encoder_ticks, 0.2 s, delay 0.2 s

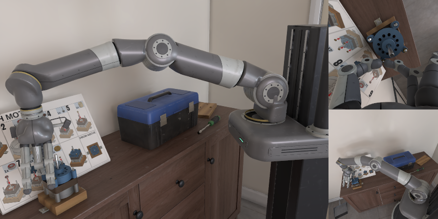R joints 0 64 22 42 -48 92 -116, 802 110 117, -1 1 -100, -25 97 1, 3, tips 0 -15 158, 30 125 157, 0 11 161, -30 124 158. Torso joints 724. Base. Camera 474 915 555, -7 -95 -31, -100 8 -3
2044,2773,2304,2530,1507,3092,727,3,0,-15,158,30,125,157,0,11,161,-30,124,158,724,0,0,2048

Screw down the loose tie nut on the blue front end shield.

1986,2756,2137,2534,1668,3069,1219,0,0,-13,156,30,123,158,0,7,158,-30,123,158,724,0,0,2048
